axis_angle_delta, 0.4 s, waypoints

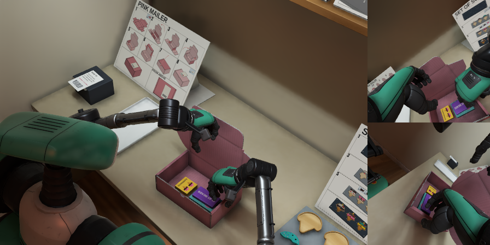R 502 -114 96, -1 0 -100, 0 100 0, 28, tips 15 26 125, 21 68 125, 4 68 125, -13 69 122, -28 70 109. L 528 -23 255, 12 -1 -99, -99 -1 -12, 46, tips 16 -17 124, 21 -77 125, 4 -78 125, -12 -77 121, -28 -79 109. Base. Camera -252 -645 1250, 55 49 -68, 67 -74 0

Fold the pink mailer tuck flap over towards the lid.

right position: 0.0 0.0 0.0; gripper: 2.8; thumb: 0.0 0.0 0.0; index: 0.0 -0.1 0.0; middle: 0.0 -0.1 0.0; ring: 0.0 0.0 0.0; little: 0.0 0.0 0.0
left position: 3.3 1.3 6.3; rotation: -0.01 -1.00 0.00 5.0; gripper: 3.4; thumb: 0.0 -0.6 0.0; index: 0.0 0.7 0.0; middle: 0.0 0.6 0.0; ring: 0.0 0.7 0.0; little: 0.0 0.7 0.0
base: 0.0 0.0 0.0
